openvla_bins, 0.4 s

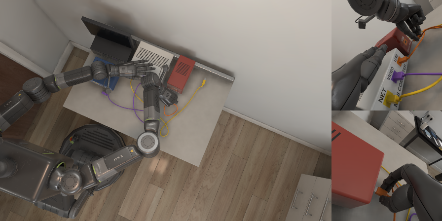R 26 -67 1347, 1 12 99, 83 55 -8, 11, tips 14 32 124, 23 58 126, 9 58 125, -10 42 56, -22 42 51. L -148 -191 1338, 41 1 91, -91 13 40, 29, tips 55 -104 75, 26 -143 97, 4 -153 102, -18 -145 97, -40 -123 85. Base. Camera 1363, 0 -15 -99

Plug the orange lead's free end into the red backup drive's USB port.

121 137 121 125 122 106 0 128 128 128 128 128 128 128 128 128 128 128 128 128 128 128 128 128 128 128 128 128 79 128 128 128 128 128 128 128 128 128 128 128 128 128 128 128 128 128 128
